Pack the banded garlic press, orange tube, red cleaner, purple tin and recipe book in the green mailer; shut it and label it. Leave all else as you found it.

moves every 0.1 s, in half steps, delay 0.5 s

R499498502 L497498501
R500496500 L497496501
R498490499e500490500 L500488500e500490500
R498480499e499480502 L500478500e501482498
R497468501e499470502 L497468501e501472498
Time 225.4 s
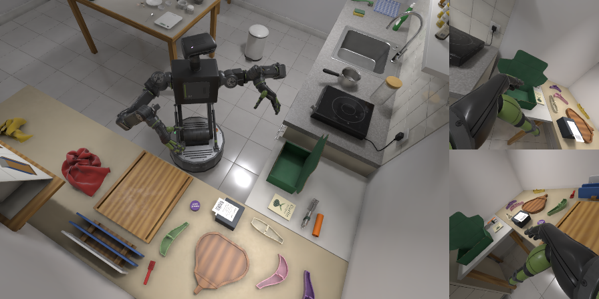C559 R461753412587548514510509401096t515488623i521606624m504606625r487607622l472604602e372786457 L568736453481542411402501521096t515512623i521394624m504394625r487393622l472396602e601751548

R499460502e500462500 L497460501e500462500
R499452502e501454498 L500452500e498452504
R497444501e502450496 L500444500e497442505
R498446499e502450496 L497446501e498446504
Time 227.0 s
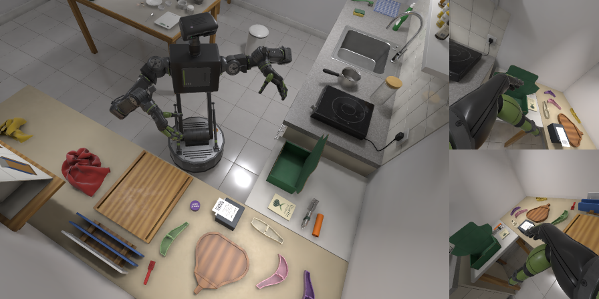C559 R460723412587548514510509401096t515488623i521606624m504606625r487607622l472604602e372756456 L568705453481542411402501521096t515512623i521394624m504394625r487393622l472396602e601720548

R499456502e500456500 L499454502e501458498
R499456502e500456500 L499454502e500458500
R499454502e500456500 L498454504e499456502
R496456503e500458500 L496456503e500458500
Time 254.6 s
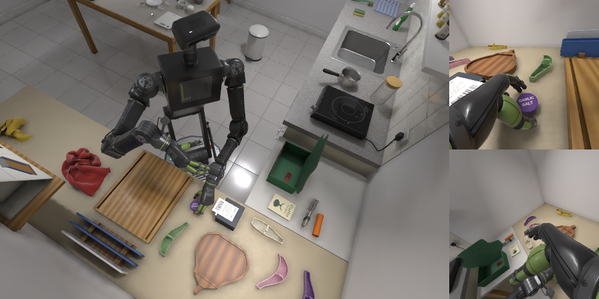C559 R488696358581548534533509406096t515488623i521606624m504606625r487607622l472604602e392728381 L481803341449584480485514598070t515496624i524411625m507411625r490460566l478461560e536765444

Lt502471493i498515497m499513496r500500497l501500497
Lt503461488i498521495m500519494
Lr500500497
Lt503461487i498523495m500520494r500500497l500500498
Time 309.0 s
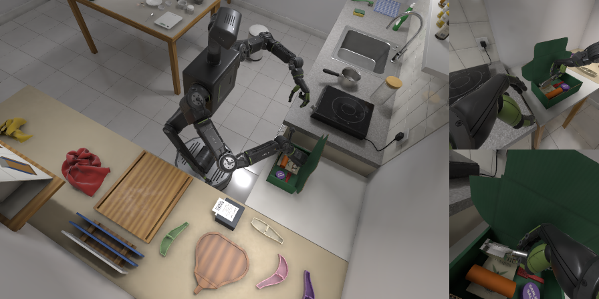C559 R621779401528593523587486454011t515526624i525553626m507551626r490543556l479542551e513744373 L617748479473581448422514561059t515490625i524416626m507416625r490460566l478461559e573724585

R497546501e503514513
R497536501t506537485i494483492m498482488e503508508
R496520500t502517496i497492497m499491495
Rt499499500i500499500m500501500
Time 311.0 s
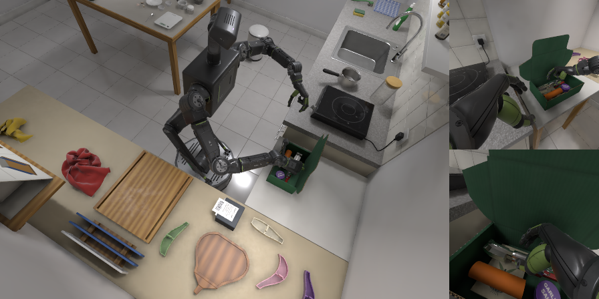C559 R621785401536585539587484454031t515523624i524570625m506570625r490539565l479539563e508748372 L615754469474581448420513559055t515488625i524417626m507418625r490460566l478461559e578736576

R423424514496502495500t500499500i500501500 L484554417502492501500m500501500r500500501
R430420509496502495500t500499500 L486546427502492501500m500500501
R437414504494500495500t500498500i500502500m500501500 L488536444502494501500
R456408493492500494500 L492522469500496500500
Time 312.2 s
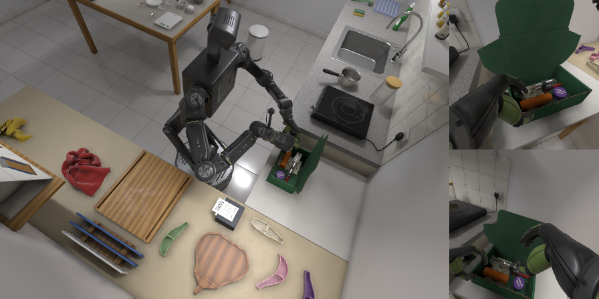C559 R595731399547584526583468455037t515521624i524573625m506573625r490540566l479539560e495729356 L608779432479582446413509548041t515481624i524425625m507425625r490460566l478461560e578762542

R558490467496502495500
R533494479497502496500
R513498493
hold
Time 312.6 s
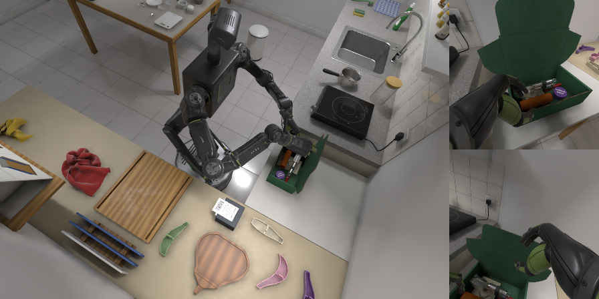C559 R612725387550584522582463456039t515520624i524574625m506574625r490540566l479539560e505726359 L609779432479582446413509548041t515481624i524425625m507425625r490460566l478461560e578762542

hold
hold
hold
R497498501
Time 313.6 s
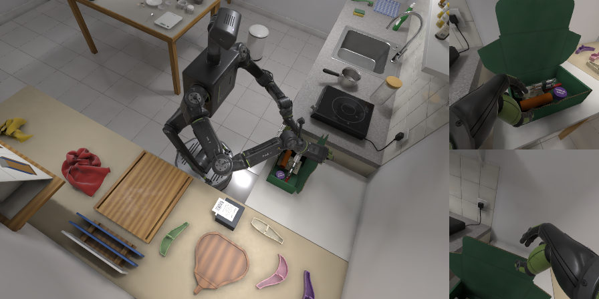C559 R624723381553583519580459456039t515520624i524574625m506574625r490540566l479539560e511724362 L609779432479581446413509548041t515481624i524425625m507425625r490460566l478461560e578762542

R511538510t500504500i500496500m500496500r499500500l501500500 L488540494t500496500i500504500m500505500r499500500l501500500
R512536508t500503500i500496500m500496500 L488542494t500497500i500504500m500505500r500500501
R510534507t500500501i501496500m500497501r500500501l500500501 L489538494t500501502i500503501m500503501r500500501l500500501
R508528506500498500500m500496501 L489534494500498500500i500504500m500504500
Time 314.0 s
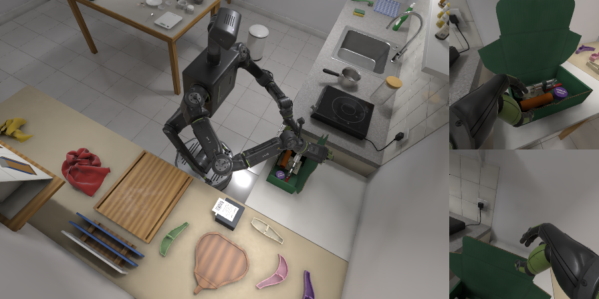C559 R624723381553583519580459456038t515520624i524574625m506574625r490540566l479539560e511724362 L609780432479581446413509548040t515481624i524426625m507426625r490460566l478461560e578762542

R503516506t500501500i500499500m500499500 L493518496t500497500i500504500
R501508503500500500500t501513497i499494499m500494498r500500499l500500498 Lt500493498i500504499m500504499r500500499l500500499
Rt502523492i498489497m500489495r500500497l501500497 Lt501485496i499507499m499507498r500500497l500500497
Rt502520493i499490497m500490496 Lt502480493i499510497m499510496l501500497
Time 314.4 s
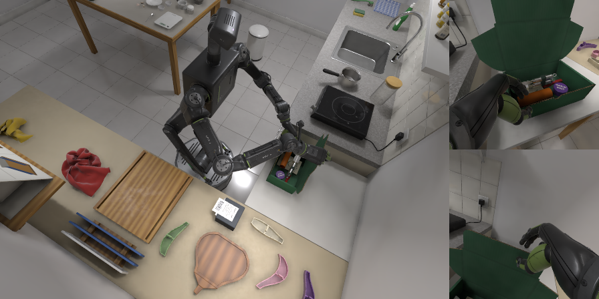C559 R626732382552583519580460456027t515527624i524569625m506569625r490540566l479539560e512729364 L607789431479582446412509547027t515474624i524431625m507432625r490460566l479461560e574766541

R499506502t502522490i499488496m499489495r500500497l501501497 Lt503474489i498513496m499513495r500500497
Rt502520491i499490497m499492497r500500497 Lt504471486i498513495m500512494r500500497l501499497
Rt503521490i498488496m499492497l501500498 Lt504472486i499510496m500509496
R500504500501500498500t503522489i498487495m500490496r500500497l500500498 Lt504472486i499509497m500508497r500500497
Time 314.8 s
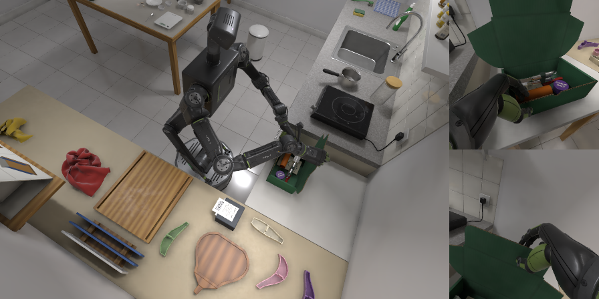C559 R627734383553583519580459457021t515530624i524566625m506566625r490540565l478539559e512729364 L606790430481582445412511546020t515470624i524435625m506435625r490459566l479461560e573767540

R498504499496500491500t503523488i498484494m500488495l500500498 Lt504471485i499510496m499509496r500500497l500500498
R496506500491500482500r500501497l500500498 Li498511496m499510496l500500498
R494508503487500473500t502524487i497483493m499487494r500501497l500501498 Lt504470484l500500498
R493510505484500469500i496482493m498486494 Lr501500497l500499498
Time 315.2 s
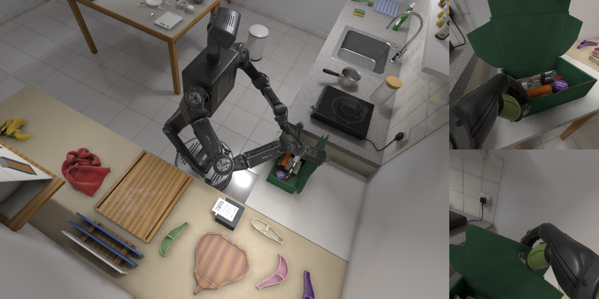C559 R627734383552583519580459457000t516544620i523558623m506556621r490541561l479540556e512729364 L606791430481582446412511547000t516460621i522446622m506447621r490459564l479460557e573767540

R491510509483500468500 Ll500499498
R488512510481500468500i497481492m498486493r499501499l500501499e470560518 Lm499510494
R485514512482500466500e467566525 Lr500499497l500499499
R478516516483500467500e465576538
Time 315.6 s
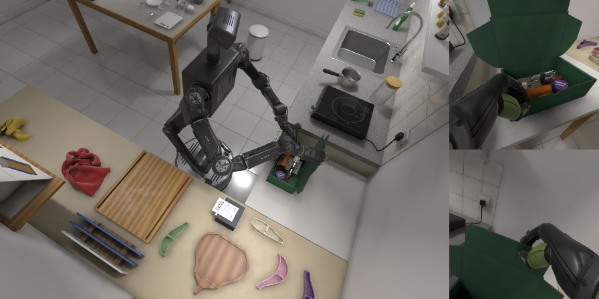C559 R627734383558580516577452458000t518545620i524559624m507556622r490541559l479540553e510732364 L606791430481582446412510547000t516460622i523447622m506448621r489458562l479460554e573767540

R469522520485498472500e460582547
R463530524485498477500e456580549
R463540524490500484500t500523488i494480491e457568548 Lm497511494r500500498
R468554522t499519490i495482492
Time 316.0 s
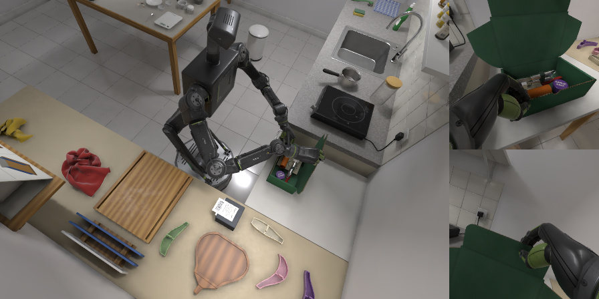C559 R625735384577564506562428467000t518546620i524559625m505555623r490542556l478541551e502746368 L606791430481582446412510547000t516459622i522447623m507448622r490458560l478459552e573767540

R478568516502500505500t500516492i497486495m500490495
R488576510507500513500t501510495i500490496m500492496 Lt504472485i498512494m496512493r500500498
R492572507509498514500t501505498i499498499m500496499
R494566508510498516500t501503499i499503501m499498500
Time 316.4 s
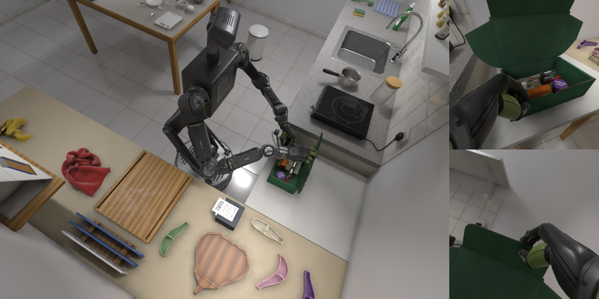C559 R618737387588547500546415475000t519546620i526559625m506556623r489543556l478542551e494761376 L606791430481582446412510547000t516459622i522446623m508447622r489457558l478458551e573767540

R495564506510500516500t502502498i500506501m499498500
R497560505510500516500t502501497i500506500m499496498
R502542505t502484500i500517500m499502497r500498504l500499504
Rt499478503i500513501m500508498r500499504l500499503
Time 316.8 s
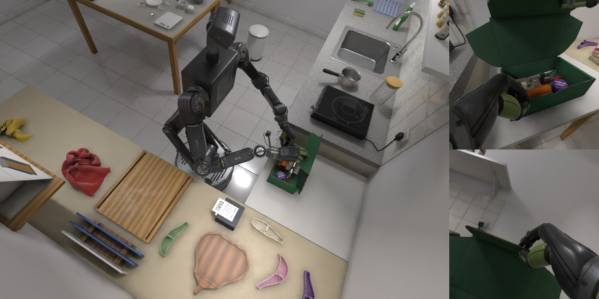C559 R613747390587549500547415474001t516543622i523557624m506561624r489543556l478542551e488767381 L606791430481582446412510547000t516459622i522446623m506447622r489457557l478458551e573767540

Ri501509500m500510499r500498507l501498506
Rt499490501m501506499l501500503
R500500500501500503500i501500500r500499505l500500503
Rt499498500r500500502l500500502
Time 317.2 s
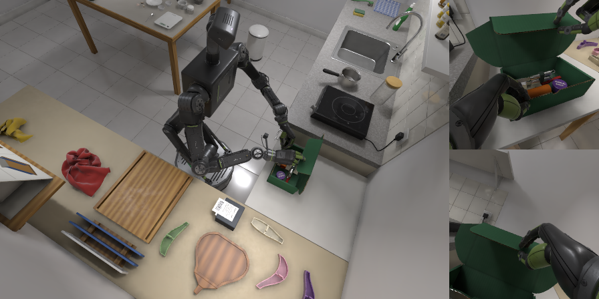C559 R611757391584555502553420471008t517542621i522562625m506568626r489543556l478542551e486768382 L606791430480581445412510547000t516459622i522446623m504447622r489457556l478458551e573767540

R500500500m500498501r500500502
Rm500497501
R500498500502500501500t500494500i500505500m500502501l501500501 Lt502479490i499509496m501509495
R495484502506500510500 L499508502t501492498i500503499m501503499
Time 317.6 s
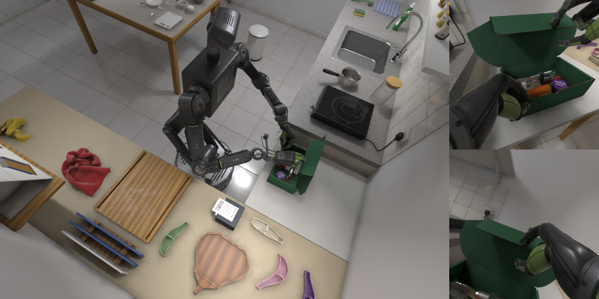C559 R611759392583556503555422470041t516521624i523575625m506579624r490540563l478540557e486768381 L606791430480581445412510547000t516459622i522446623m504447622r489457556l478458551e573767540

R491468504511500522500m500502501e513442439 L499500502t500501500i500499500m500499500
R495448502517500529500l500499501e529418427 L501476507t500503500i500497500m499497500
R497434496519500532500t500502501i500499500m499500501 L504448518t500504499i500495500m499495500
R489418487517498529500t500507500i500497500m499497500r500500499l500500499 L510426541t500516501i500485501m500484501r500502504l501502503
R482410477517498524500t500509499i500496499m500496499r500500497l501500498 L515424566499500502500t499512502i501491502m502489503r500501504l500501503
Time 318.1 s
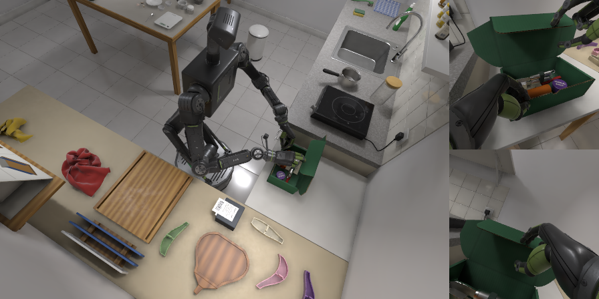C559 R611759392582558504556423469048t515516624i523578626m507582625r490540566l478540559e486766379 L606791430480582446412510547000t516459622i523446623m504447622r489457556l478458551e573767540

R484414469523498521500t500508499i500496500m500496499l501500497 L520434583498500504500t499513502i501490502m502489502r500502507l500501504
R492422467530496520500t500497500i500501500m500496500r500500501l500500501 L525446592498498504500i501495501m502495501l500501502
R499430454535496520500t500494501l500500502 L528450593498498504500m501496500r500501505l501502504e506438589
R504436441535498520500t500495501i500501500l500500502 L534448592498498504500t500503500i500497500m501497500r500500502
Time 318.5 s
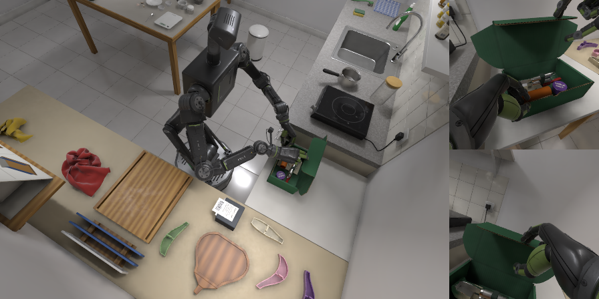C559 R610748391568572512570440461053t515514624i523580626m506584626r490540566l478539560e493748365 L607784432480581446412509546005t516463622i523442623m503443622r489457556l478458551e576763544

R507454420532498521500m500499500 L543448586496498503500r500500502l501500504
R511478404530496520500t500501500 L553450577497500505500t500502500i500498500m500498500l501500502
R510514399526498516500i500499500m500499500 L570452556496498507500
R507548404521500511500 L583454532496496507500t500501500i500498500m500498500
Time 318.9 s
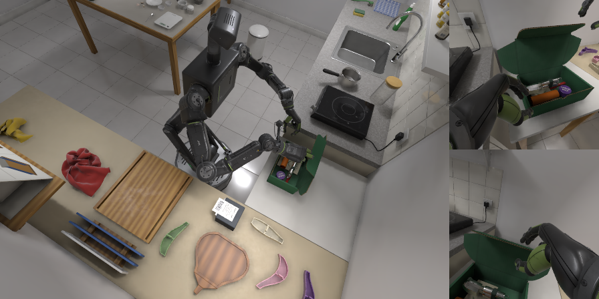C559 R607731385555579527579460454043t515520624i523577625m506579625r490540564l479539558e495733358 L612771450479581445411508545032t515477624i524430625m506430625r490459563l478460555e578752561

R503574416515502510500t500505500i500498500m500497500r500500499l501500499 L589468494496498507500t500501500
R497586428512502508500t500501500i501500500m500499500r500500501l501500500 L586482459497498505500t500501500
R491598439508502506500t500505500i500497500m500497500r501500500 L579496435497498505500
R487596451506502505500t500499500i500499500m501500500r500500501 L570502421498496504500t500501500i500499500
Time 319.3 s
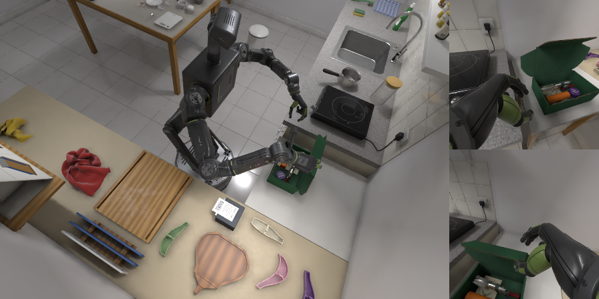C559 R609723368543578546584484449046t515517624i523577625m506578625r490540566l478539560e499725357 L622761467477579443410505544037t515479624i524427625m506427625r490460566l479461559e578739573

R488582467504502505500m501500500 L562506415499496502500
R489560478503502504500i500501500m500501500 L555508416499498502500
R492530489 L543510430499498502500
R495508497t500499500 L531508449
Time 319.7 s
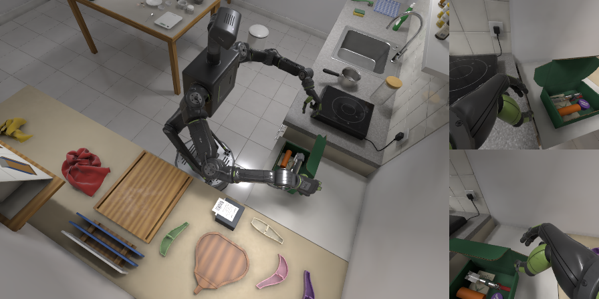C559 R610737352538575554585495448041t515519624i524576625m506576625r490540565l479539559e501728358 L639755466474576441410502543040t515480624i524426625m506425625r490460566l479461559e585740563

L516504474
R498496504
hold
hold
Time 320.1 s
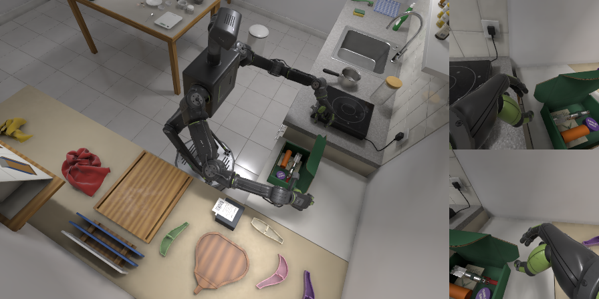C559 R608755344536574556585500447041t515519624i524575625m507575625r490540566l479539560e501734360 L654756448472574439409500542041t515481624i524425625m506425625r490460566l479461559e594741541

hold
hold
R515504506500498500500i500499500m500499500 L501508485
R530510511500496500500t500501500 L504516471500498500500
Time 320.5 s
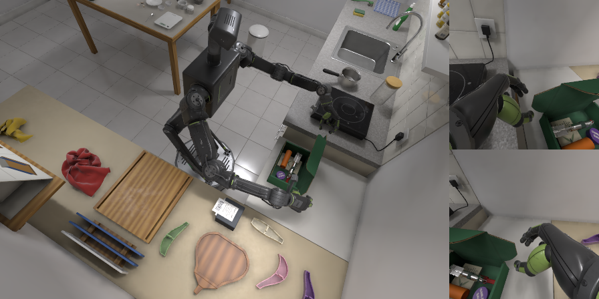C559 R608757343536575556584500446042t515518624i524576625m506576625r490540566l479539560e501734361 L658757441473574439409500541041t515481624i524425625m506425625r490460566l479461559e596740533

R535516520t501507499i500497500m500497499r500500499l500500499 L499522463t501493500i500503500m500502500
R527518525t500505500i500495500m500495500r500501500l499500500 L492522467t500496500i500505500m500504500
R518518530t500505500i500495500m500495500r500501500l500500501 L486518470t500496500
R511514526i500498500m500499500r500500501l500500501 L485514477t499500500i500501500m500500501
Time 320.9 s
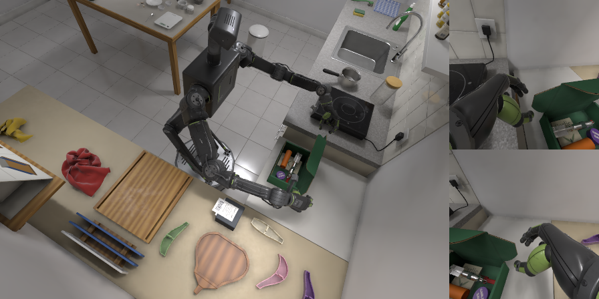C559 R608757343536575556584500446042t515518624i524576625m506576625r490540566l479539560e501734361 L659757441473574439409500541041t515481624i524425625m506425625r490460566l479461559e596740533

R504508518t501512498i499494499m500495499r500500498l501500498 L490508488t501491498i499503499m500503499r500500499l500500499
Rt500504499i500497499m500497499r500500499l500500499 Lt500499500i500502500m500502500r501500500l500500501
Rt501510498i499494499m500493499r500500497l500500498 L499498502t501493499i500505500m500504499r500500499l500500499
Rt499500501i501497501m500497501r500500501l500500501 Lt500500501i500502501m500503501r500500501l500500501
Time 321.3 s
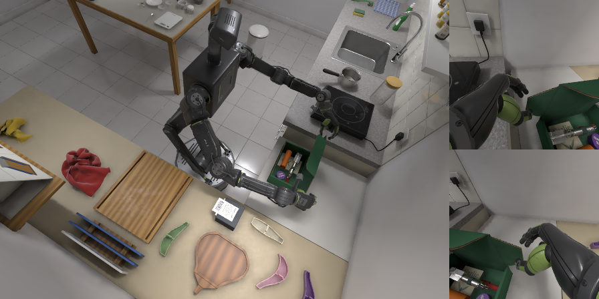C559 R616761348535575557585500448032t515523624i524571625m506571625r490541566l478539560e508735364 L658763433473574439408500540033t515477624i524429625m506429625r490460566l479461559e595742526

Rm500497501 Lt500499501i500504500m500504501
R497498501t499499502i501497501m500497501 L497498501t499499501i500505500m500504501
Rt500502501i500495500m500495500 Lt500497501i500505500m500505500
Rt500504500i500494500m500495500 Lt500496500i500505500m500506500
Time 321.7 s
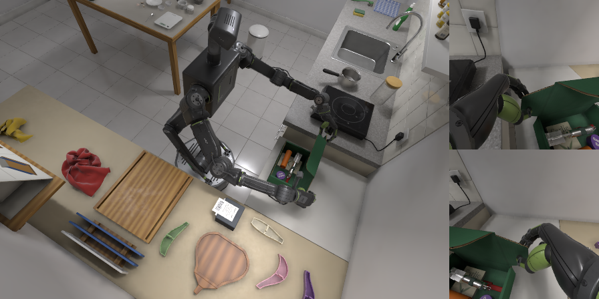C559 R616763350535575557585500448021t516531623i523566624m506567624r490541565l478539559e509736365 L657764431473574439408500540026t515473623i524432625m506431625r490460565l479461559e595742524

Rt500506500i500494500m500495500 Lt500495500i500505500m500506500
Rt500506500i500494500m500495500 Lt500495500i500505500m500505500
Rt500505500i500494500m500495500 Lt500495500i500505500m500506500
Rt500505500i500494500m500495500 Lt500495500i500505500m500506500
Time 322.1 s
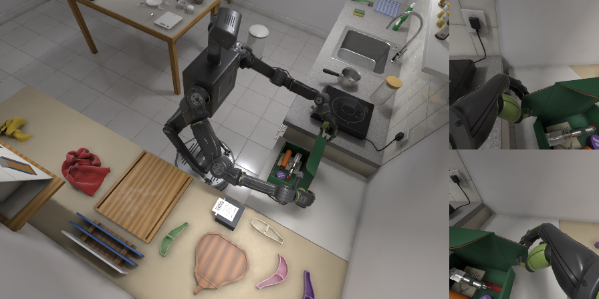C559 R616763350535575557585500448017t515531625i524563626m506563625r490540566l478539559e509736365 L657764431473574439408500540020t515471624i524436625m506435626r490460566l479461560e595742524

Rt500506500m500495500 Lt500495500i500506500m500506500
Rt500506498i499496498m500498499 Lt500495500i500506500m500505500
Rt502515493i497492496m499494496r500500498l501501498 Lt500495498i499502499m500503498
Rt503524488i496488494m499490493r500500497 Lt501486494i498506497m499507496r500500497l500499498
